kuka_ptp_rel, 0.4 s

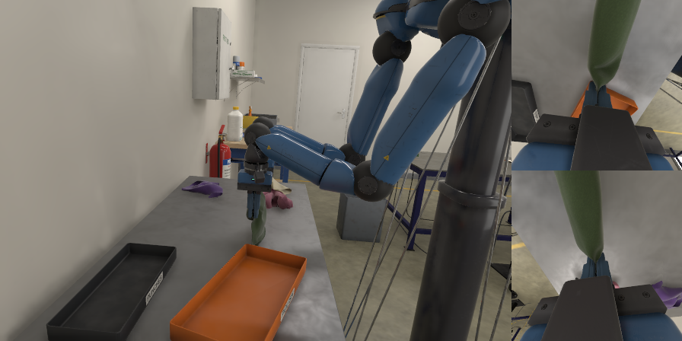R joints -3 8 104 0 -112 -85, 476 -192 120, 0 0 -100, 100 -2 0, 7. L joints -27 16 93 0 -109 -64, 481 12 120, 0 0 -100, -100 2 0, 6. Torso joints 800. Base. Camera 442 892 469, 4 -97 -24, -100 -6 5

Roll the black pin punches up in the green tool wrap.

R: PTP_REL {A1 -0.41, A2 -4.55, A3 2.77, A4 0.00, A5 1.76, A6 0.41}
R: GRIP(5.2)
L: PTP_REL {A1 -1.50, A2 -4.12, A3 3.05, A4 0.01, A5 1.05, A6 1.51}
L: GRIP(2.5)
